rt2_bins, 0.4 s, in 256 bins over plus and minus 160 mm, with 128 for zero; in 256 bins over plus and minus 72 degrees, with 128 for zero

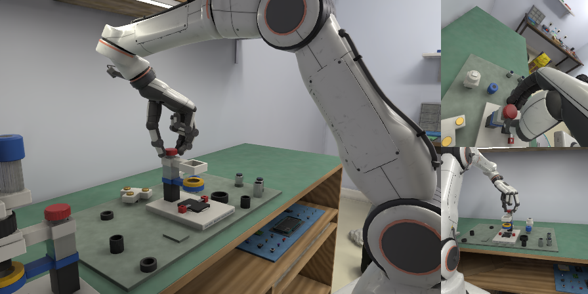R 641 95 176, -1 0 -100, 2 -100 0, 31, tips 20 39 177, 34 93 178, 9 90 176, -14 60 82, -32 58 74. Base. Camera -117 462 359, 80 -56 -21, -57 -82 1

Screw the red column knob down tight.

0 129 127 128 128 128 190 184 128 125 128 128 129 128 128 130 128 128 128 130 129 127 130 128 128 128
